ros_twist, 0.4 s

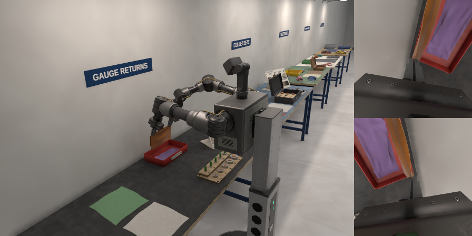R 717 -124 221, 42 1 -91, 91 3 42, 2. L 714 75 221, 42 1 -91, -91 -3 -42, 2. Base. Camera -554 1341 985, 59 -73 -34, -79 -61 -5

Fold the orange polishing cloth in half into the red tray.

right_twist: {linear: {x: 0.000, y: 0.000, z: 0.000}, angular: {x: 0.00, y: 0.00, z: 0.00}}
right_gripper: {position: 0.003}
left_twist: {linear: {x: 0.000, y: 0.000, z: 0.000}, angular: {x: 0.00, y: 0.00, z: 0.00}}
left_gripper: {position: 0.003}
cmd_vel: {linear: {x: 0.000, y: 0.000}, angular: {z: 0.002}}
